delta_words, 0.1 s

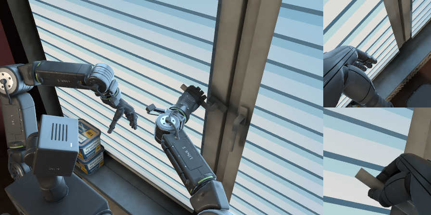R 92 568 752, 20 52 83, 59 -74 32, 0, tips 13 34 103, 15 47 104, 3 43 104, -10 44 101, -24 52 92. L -137 668 693, -17 92 -35, -74 -35 -57, 81, tips 13 10 103, 18 -89 104, 3 -89 105, -11 -90 102, -24 -88 86. Camera 2087, -1 64 77, 100 1 0

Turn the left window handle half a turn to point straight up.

R right 5 up 21 near 9 tipaway 8 tipleft 10t502526487i502482491m501495497r501497499l502498500 L left 1 near 2 tipaway 0
